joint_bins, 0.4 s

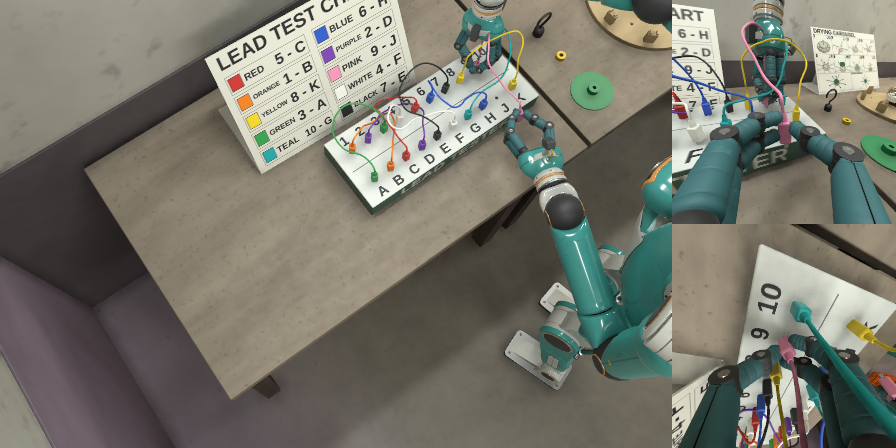R joints 93 30 -70 41 97 -87 -157, 605 -112 79, -16 18 -97, -98 -12 14, 0, tips 0 -9 144, 12 13 147, -12 2 144. L joints 8 -1 -28 120 11 -34 75, 449 -53 107, 79 -59 -15, -60 -80 0, 7, tips 0 14 145, 12 -10 146, -12 -11 147. Torso joints 456. Base. Camera 330 694 1351, 21 -24 -95, -77 -63 0

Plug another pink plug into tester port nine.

127 126 128 125 127 129 126 0 128 128 128 128 128 128 128 128 128 128 128 128 128 128 128 128 0 128 128 128 128 128 128 128 128 128 128 128 128 128
